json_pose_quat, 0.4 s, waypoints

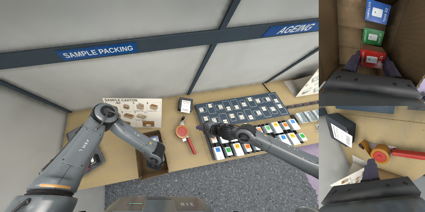R 372 -277 983, 30 41 -86, -82 -34 -45, 0. L 188 12 911, 10 -6 -99, 21 -97 8, 63. Base. Head 0 67. Camera 218 0 1732, 39 0 -92, 0 -100 0
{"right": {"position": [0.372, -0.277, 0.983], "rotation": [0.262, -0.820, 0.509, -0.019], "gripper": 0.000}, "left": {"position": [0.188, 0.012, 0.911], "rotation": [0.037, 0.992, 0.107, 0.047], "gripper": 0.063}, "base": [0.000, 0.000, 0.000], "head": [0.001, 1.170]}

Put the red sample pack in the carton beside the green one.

{"right": {"position": [0.372, -0.276, 0.983]}, "left": {"position": [0.187, 0.013, 0.861], "rotation": [0.041, 0.992, 0.107, 0.046], "gripper": 0.073}}
